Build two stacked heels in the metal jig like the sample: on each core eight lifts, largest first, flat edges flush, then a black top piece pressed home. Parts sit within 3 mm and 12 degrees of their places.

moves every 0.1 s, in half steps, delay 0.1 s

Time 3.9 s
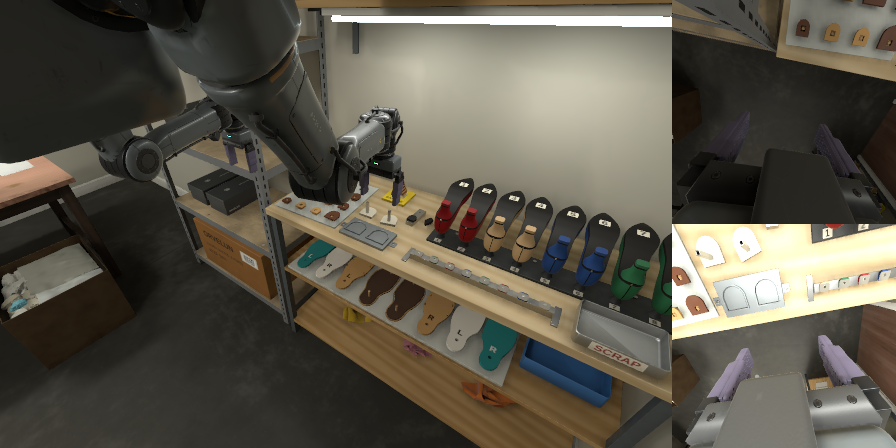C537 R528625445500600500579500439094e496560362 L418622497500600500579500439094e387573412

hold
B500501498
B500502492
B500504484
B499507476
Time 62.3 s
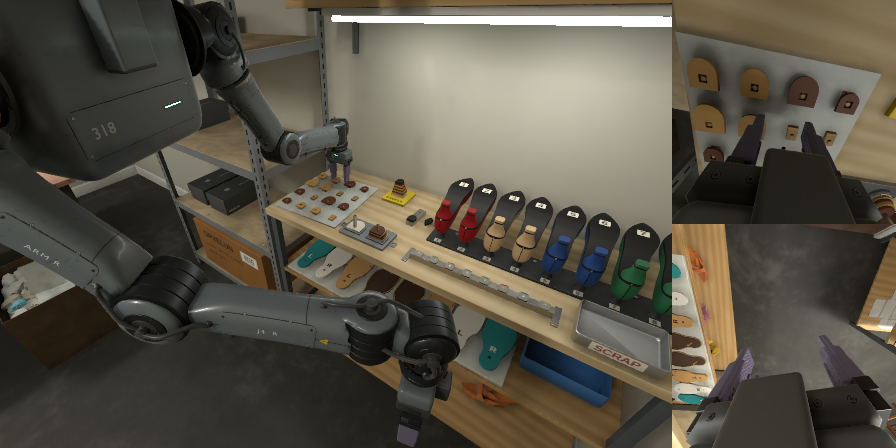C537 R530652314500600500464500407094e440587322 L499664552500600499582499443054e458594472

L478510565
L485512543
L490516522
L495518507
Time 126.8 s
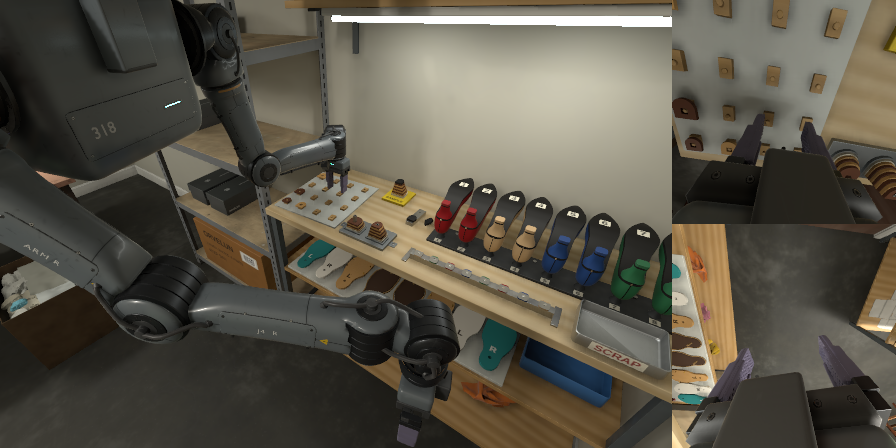C537 R530652314500600500464500407094e440587322 L496661525500600500581500441054e445602457

L468508599
L468506599501498501500
L466506600e536466573
L467508602
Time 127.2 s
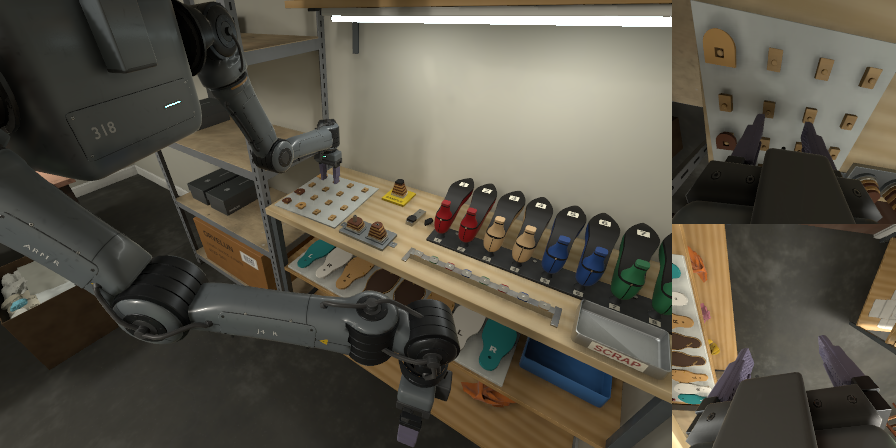C537 R530652314500600500464500407094e440587322 L488663547500600500582500442054e453597469

L471506596500498500500
L471506585
L477508567
L485512546503500500500
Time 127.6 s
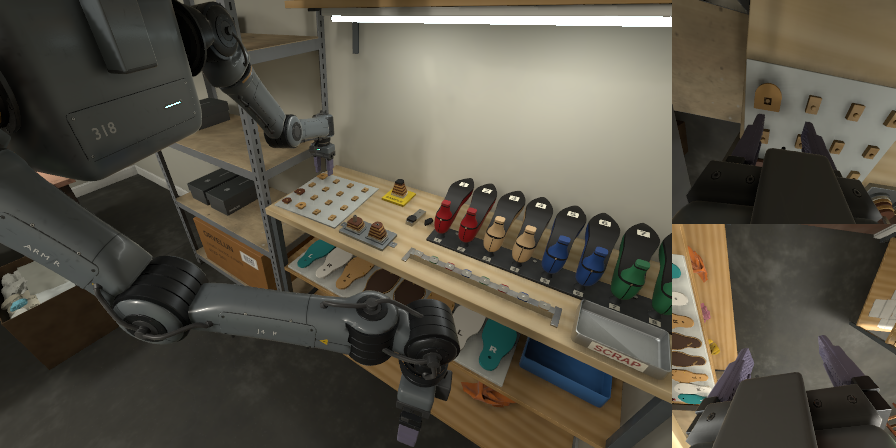C537 R530652314500600500464500407094e440587322 L482665568500600499582499443054e459586487

L490516525
L497516508
L500512500
hold
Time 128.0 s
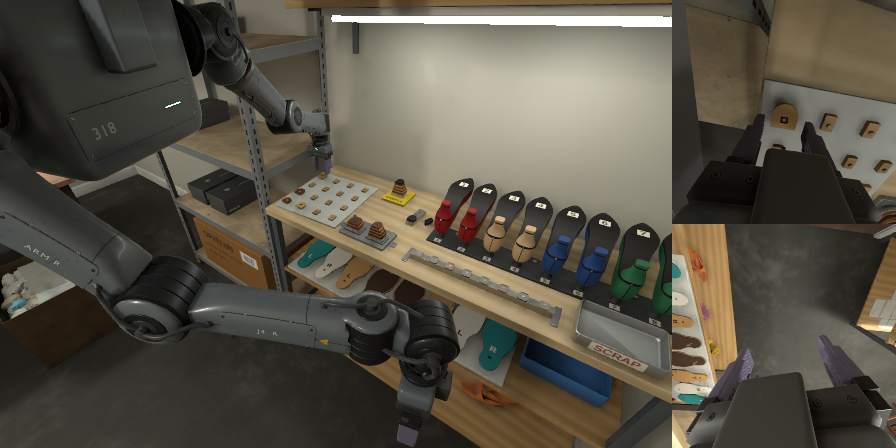C537 R530652314500600500464500407094e440587322 L479668575500600500582500443054e459580495

hold
hold
L500510500
L500520500
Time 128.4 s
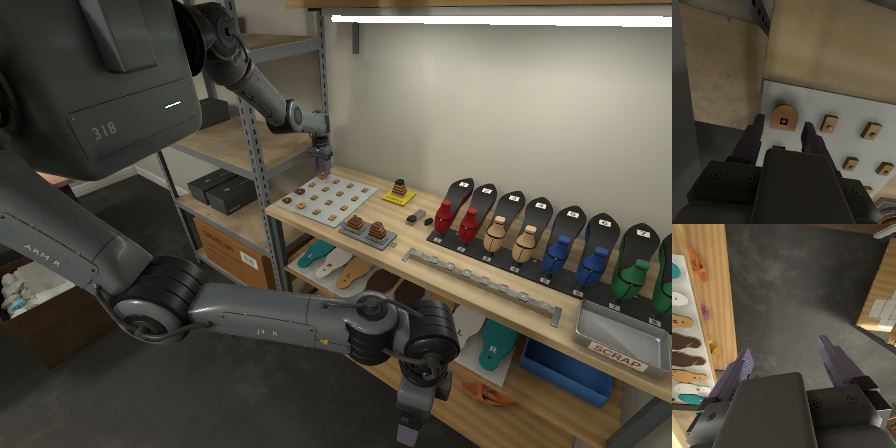C537 R530652314500600500464500407094e440587322 L479669575500600500582500443054e459580495

L499522501
L500518500500498500500
L501510501
hold
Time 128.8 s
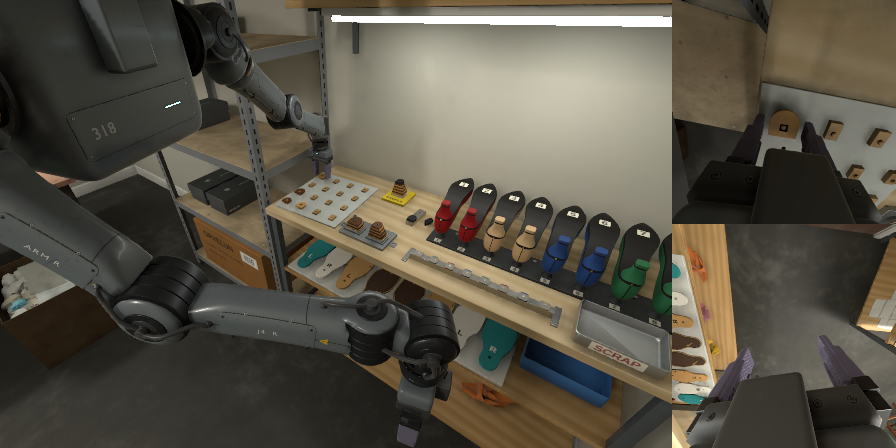C537 R530652314500600500464500407094e440587322 L480673575500600500583500444054e459577498

hold
hold
L500500500500500500460
L500500500500500500460
L500500500500500500460
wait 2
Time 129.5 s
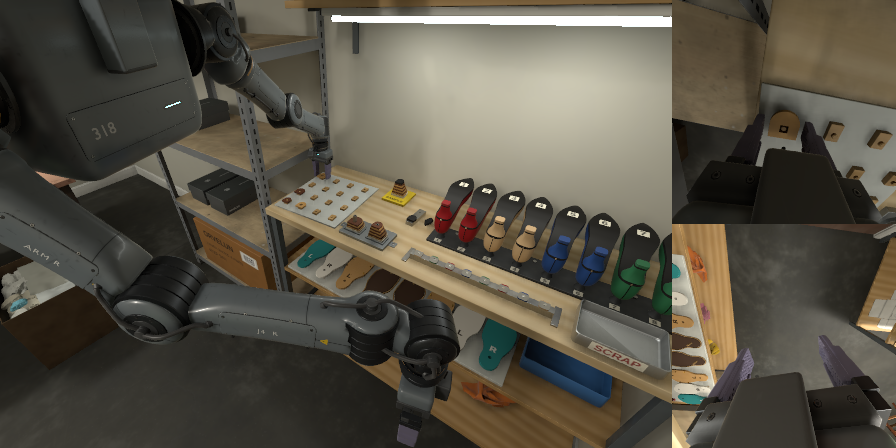C537 R530652314500600500464500407094e440587322 L479674575500600500583500444047e459576499

L500500500500500500460
hold
hold
L500494500
L500482500
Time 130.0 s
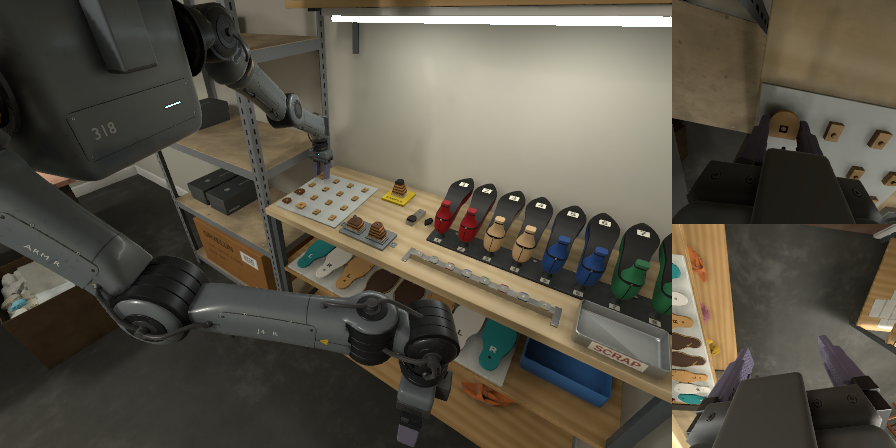C537 R530652314500600500464500407094e440587322 L479673575500600500583500444040e459576499

L502474490
L507472475
L516476448
L526484421
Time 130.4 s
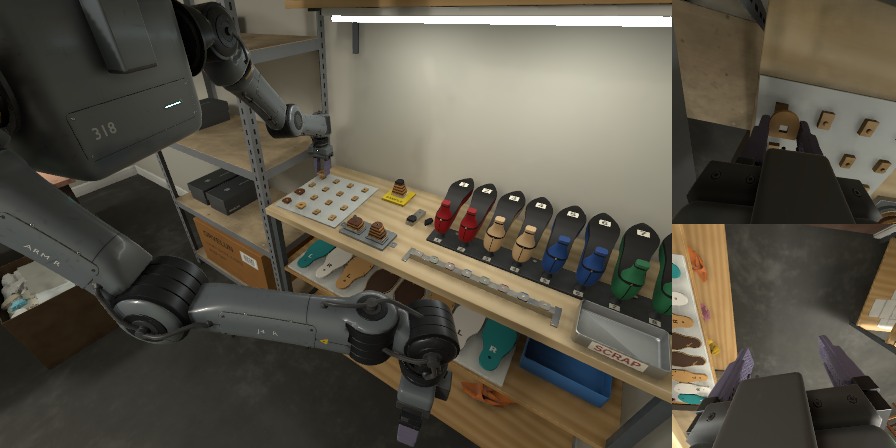C537 R530652314500600500464500407094e440587322 L481667571500600500583500444040e459582492

L534490400499502501500
L536490393
L535490396500502500500
L535490396
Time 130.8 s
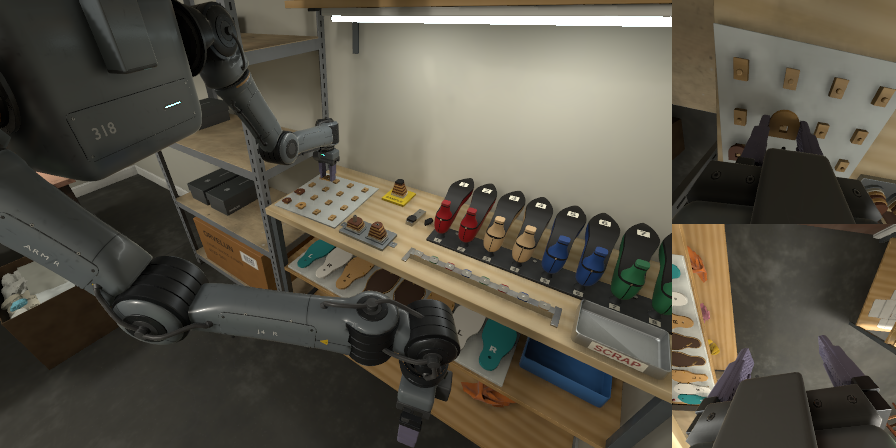C537 R530652314500600500464500407094e440587322 L488664550500600501582501443040e456595473

L534490394497502500500
L534490394
L533492396500502500500
L533492396500502500500
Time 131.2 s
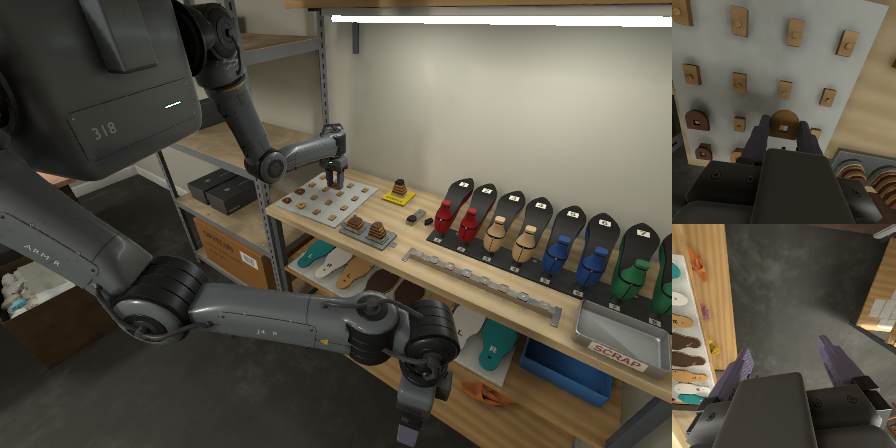C537 R530652314500600500464500407094e440587322 L496662527500600501581500442040e448601459

L533490396
L534488397
L534490397497502500500e473500500
L534492397
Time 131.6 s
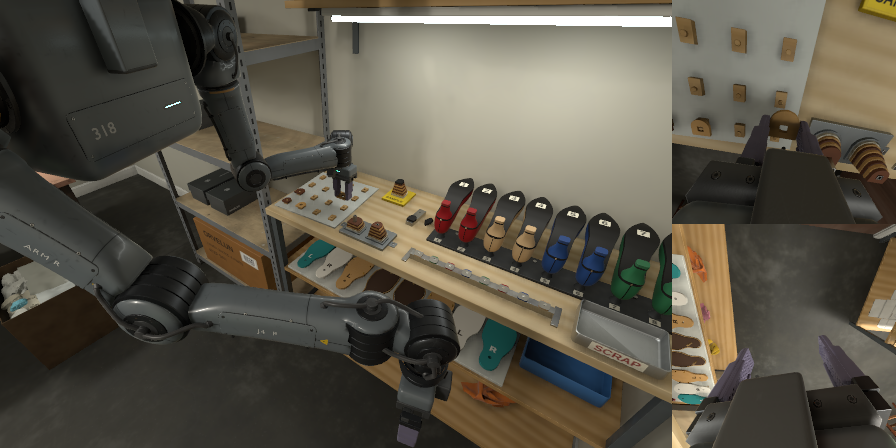C537 R530652314500600500464500407094e440587322 L503659503500600501581500441040e438603453

L534492403500502500500
L530496411
L525498426
L519500446
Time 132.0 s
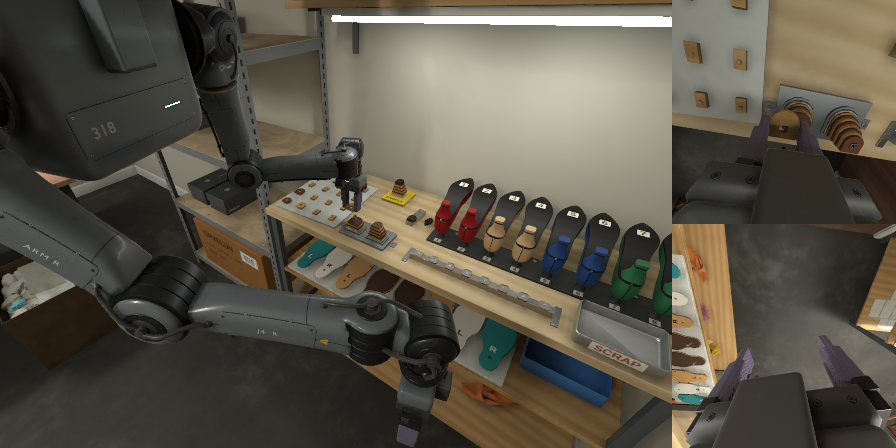C537 R530652314500600500464500407094e440587322 L510658482500600501580500440040e434603454

L510504469
L505508488
L500510497
L500512500
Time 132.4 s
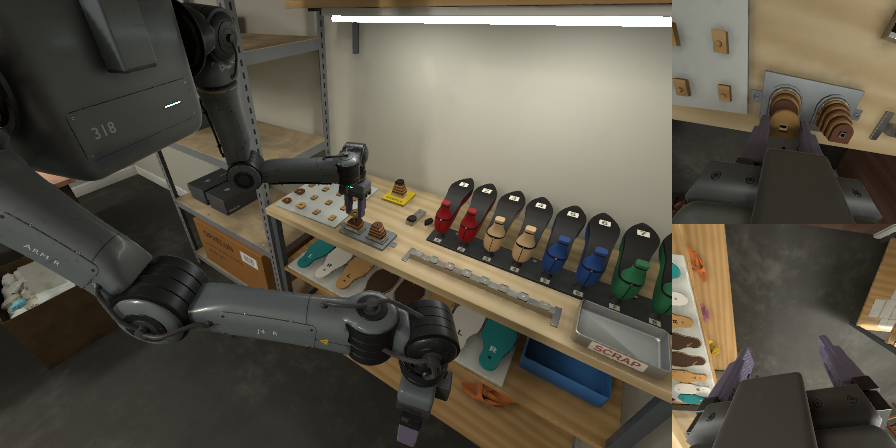C537 R530652314500600500464500407094e440587322 L512659476500600500580500440040e435603453

L499510501
L501504501
hold
L500500500
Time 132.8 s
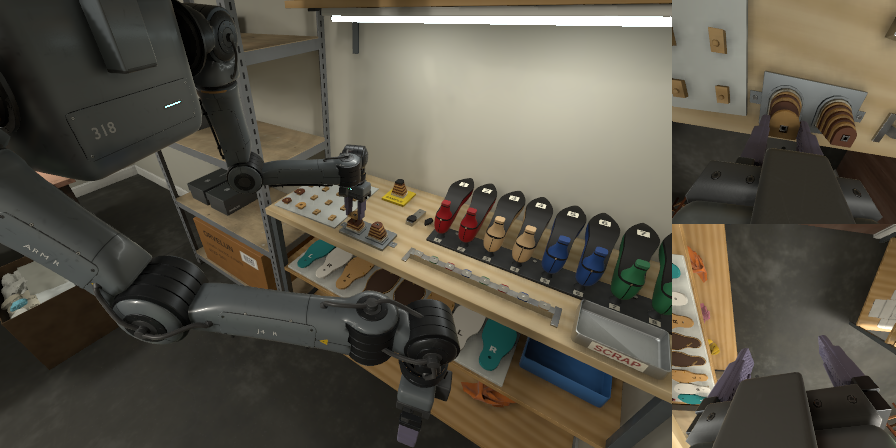C537 R530652314500600500464500407094e440587322 L512661476500600500580500440040e435603450

hold
L500508500
L500518500
L500524500
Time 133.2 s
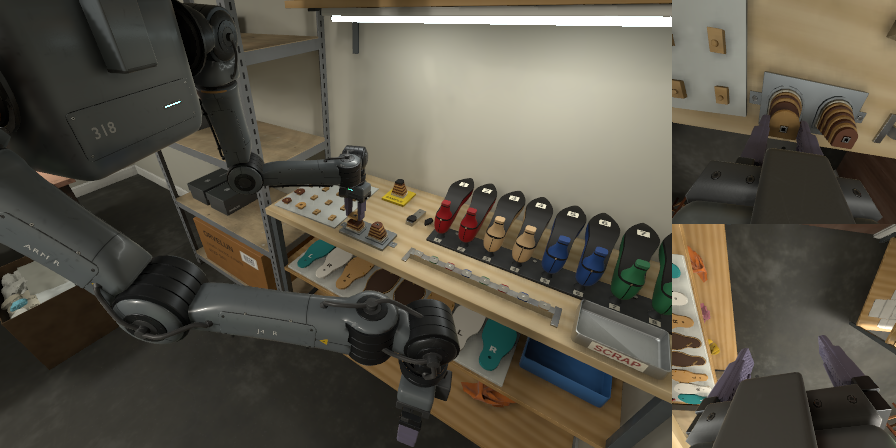C537 R530652314500600500464500407094e440587322 L512662476500600500580500440040e436604449

L500524500
L500516500
hold
hold
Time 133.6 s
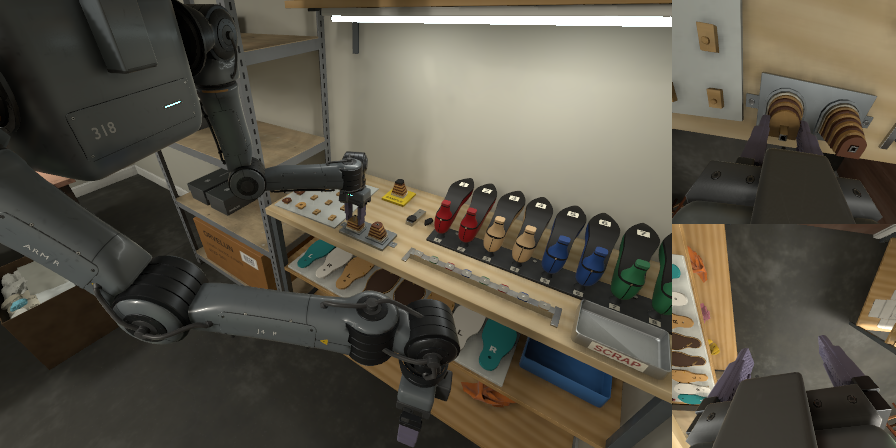C537 R530652314500600500464500407094e440587322 L512666476500600500580500440040e438604443

hold
L500502500
L500502500500500500511
hold
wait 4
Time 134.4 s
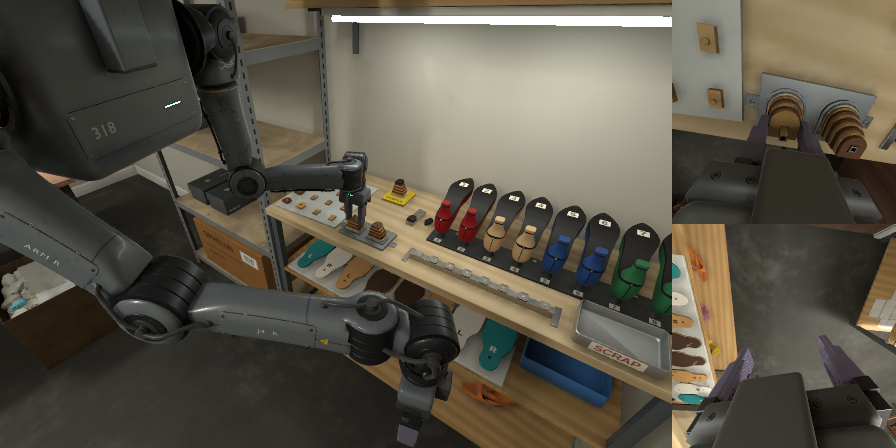C537 R530652314500600500464500407094e440587322 L512666476500600500580500440050e438604443

L500492500
L500482500
L497470505
L492460509
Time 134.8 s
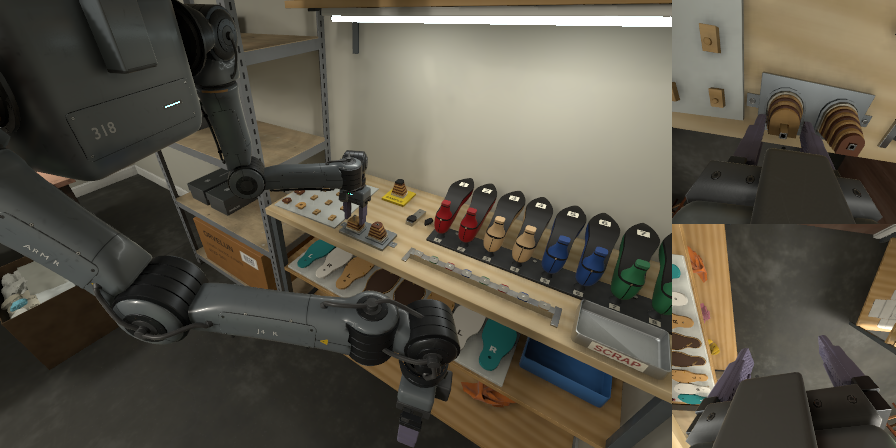C537 R530652314500600500464500407094e440587322 L512665476500600501580500440051e437604445

L477464526
L456482550
L442500568
L435508577499498501500e481502488
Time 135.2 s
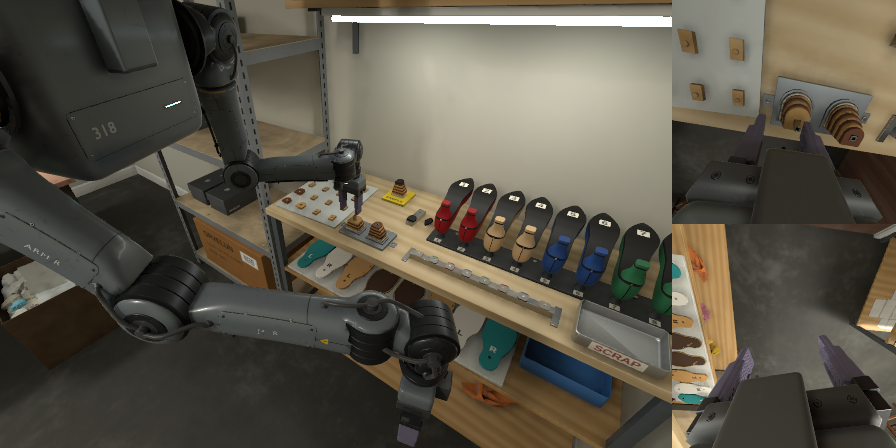C537 R530652314500600500464500407094e440587322 L507658483500600501580500440051e431603454

L430510581e488502487
L430510584e495502483
L430510581500498500500e505502482
L432512583e515502489
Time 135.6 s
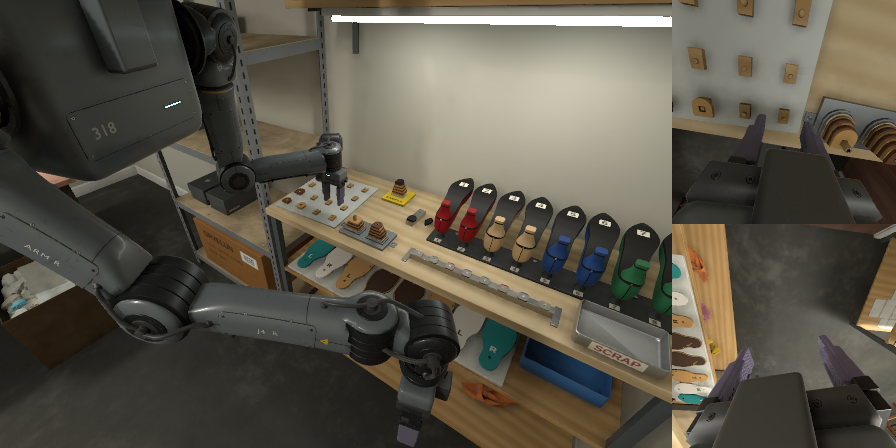C537 R530652314500600500464500407094e440587322 L492660500500600500581500441051e428603450

L430512584501498501500e521500497
L430510584e525500504
L432510583503498500500e529500514
L432512583e530498524
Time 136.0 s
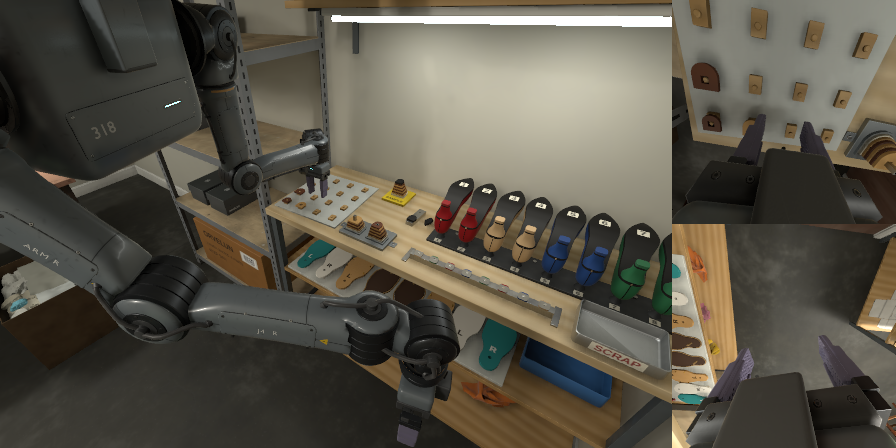C537 R530652314500600500464500407094e440586322 L476662519500600499581500442051e433603449

L435510580501498501500e528496531
L441508575
L451510560
L470514538
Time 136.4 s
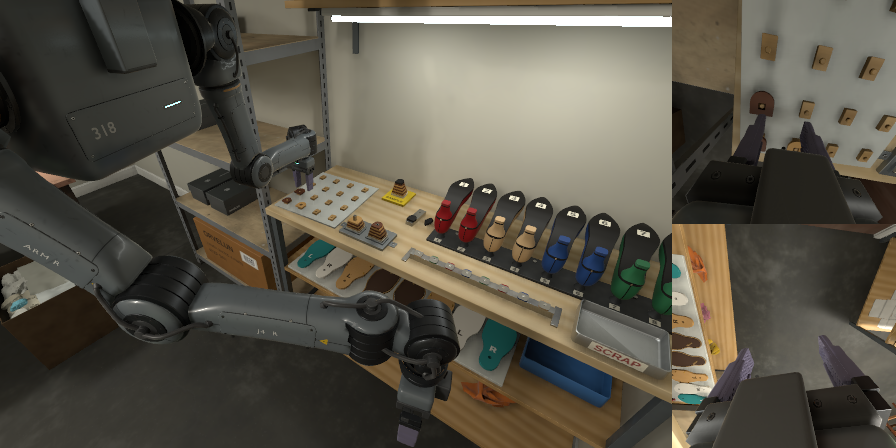C537 R530652314500600500464500407094e440587322 L461665536500600500582500443051e439603456

L483518520
L494518508
L499512501
L501504499
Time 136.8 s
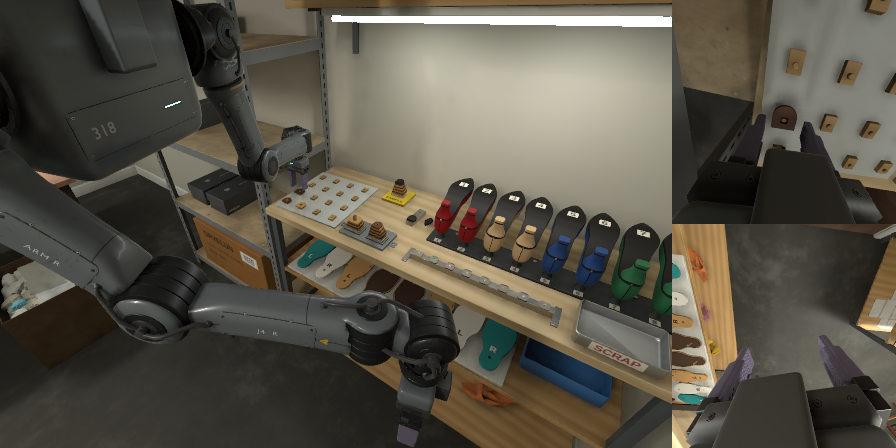C537 R530652314500600500464500407094e440587322 L457668542500600500582500443051e443602459

hold
hold
hold
L499510501
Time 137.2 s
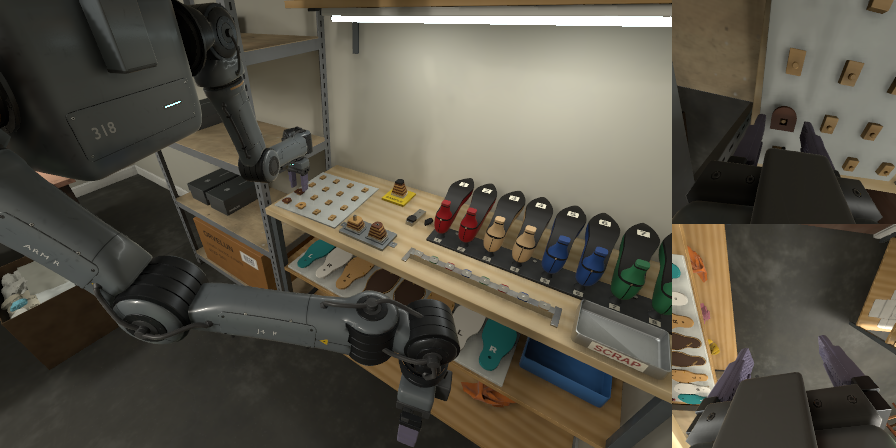C537 R530652314500600500464500407094e440587322 L457669542500600500582500443051e443602458

L499518501
L501520499
L503518500
L500512500
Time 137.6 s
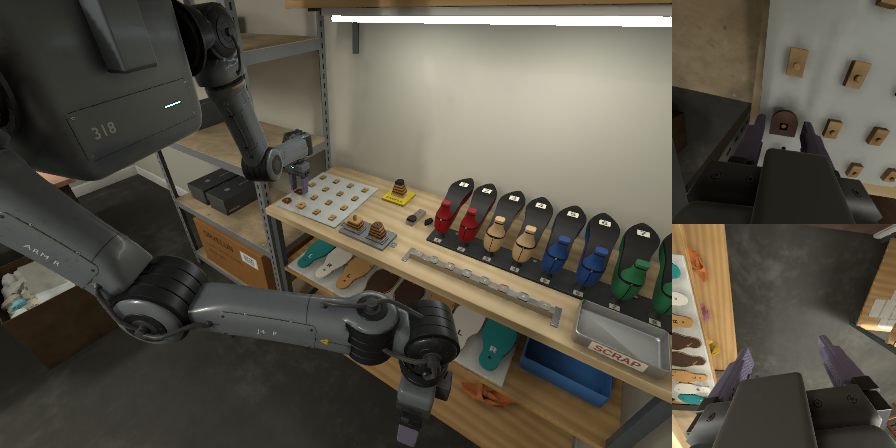C537 R530652314500600500464500407094e440587322 L457673542500600500582500443051e445601458

hold
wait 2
L501500499500500500460
L500500500500500500460
L500500500499500499460
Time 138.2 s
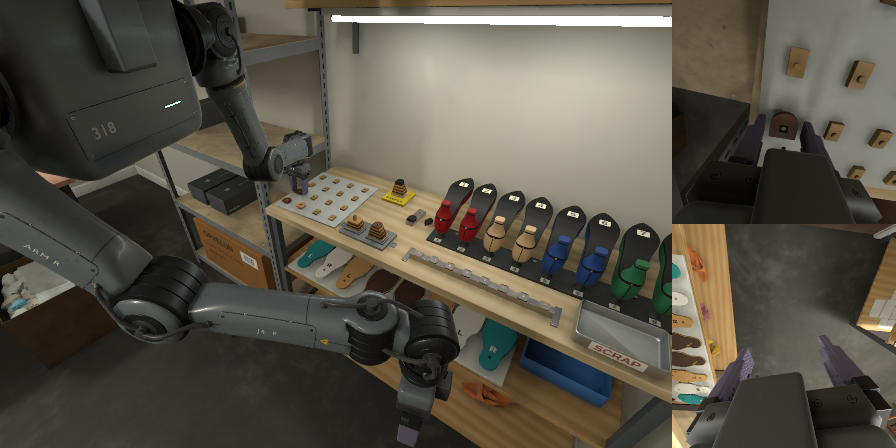C537 R530652314500600500464500407094e440587322 L457674542500600500582500443051e446601458

hold
L500498500500500500460
L500500500500500500490
L500498500500500500490
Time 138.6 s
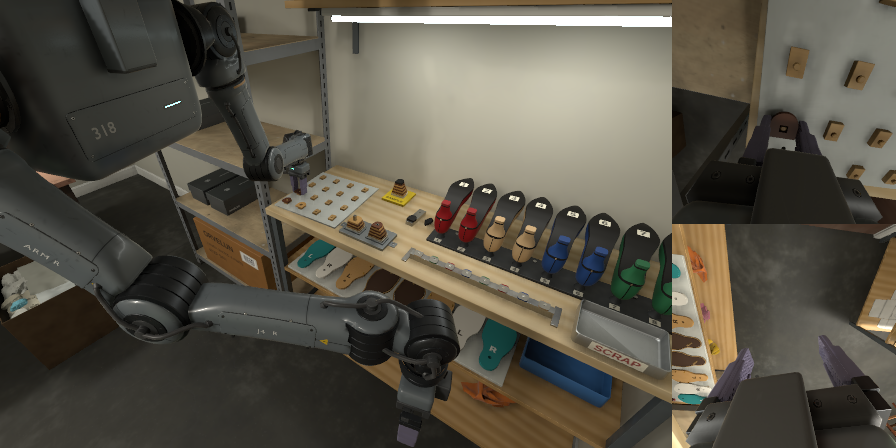C537 R530652314500600500464500407094e440587322 L457673542500600500582500443037e446601458

L500488500500500500490
L501478499
L508472491
L520470477
